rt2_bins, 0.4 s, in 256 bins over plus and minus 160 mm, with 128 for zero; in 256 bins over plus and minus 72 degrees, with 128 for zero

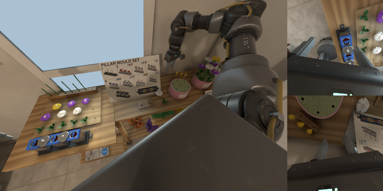R 500 -535 188, 0 0 -100, -8 100 0, 44. L 480 441 201, 0 0 -100, 68 -74 0, 110. Base. Head -34 54. Camera 111 -40 646, 49 -33 -81, -56 -83 0

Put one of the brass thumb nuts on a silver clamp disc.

0 134 43 69 129 128 96 153 128 128 128 128 128 128 0 128 128 128 128 128
